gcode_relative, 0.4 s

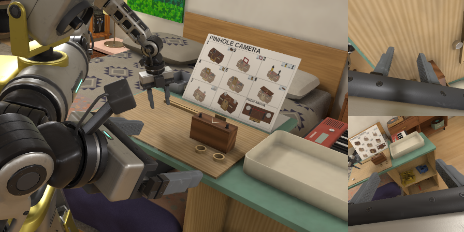R 291 -366 410, 68 66 -33, 65 -74 -15, 110. L 308 456 105, 19 2 -98, 94 29 19, 46. Base. Camera 271 -811 684, 6 89 -44, 100 -3 9

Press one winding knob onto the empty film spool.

T2 G91 G1 X-88.8 Y37.9 Z-19.6 A11.7 B8.1 C-20.5 S46.4
